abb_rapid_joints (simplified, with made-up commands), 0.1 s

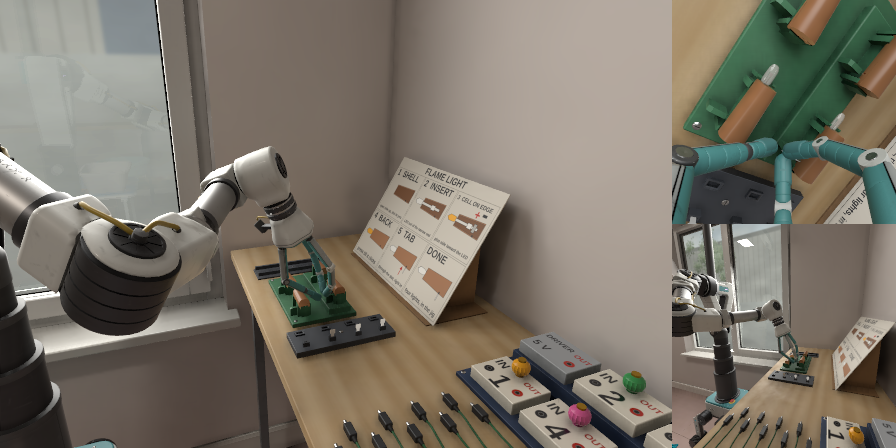R joints 54 40 -72 114 40 -83 63, 621 -120 53, 40 4 -91, 91 9 40, 4, tips 0 -13 200, 5 2 198, -5 2 198. Torso joints 362. Base. Camera 347 -911 492, 34 88 -33, 94 -35 0
MoveAbsJ [54.1,39.6,-71.8,113.5,39.8,-83.2,62.7], v10, fine, tool0;
g_MoveTo 3.6;
Set_thumb [0.0,-13.5,200.0];
Set_index [5.1,2.5,197.6];
Set_middle [-5.1,1.9,197.7];
Set_torso [362.1];
Set_base [0.0,0.0,0.0];

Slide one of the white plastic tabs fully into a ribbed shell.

MoveAbsJ [54.0,38.9,-71.7,113.0,39.3,-84.2,64.6], v30, fine, tool0;
g_MoveTo 0.0;
Set_thumb [0.0,-13.4,200.0];
Set_index [1.3,1.7,196.1];
Set_middle [-1.6,1.5,196.5];
Set_base [0.0,0.2,0.0];
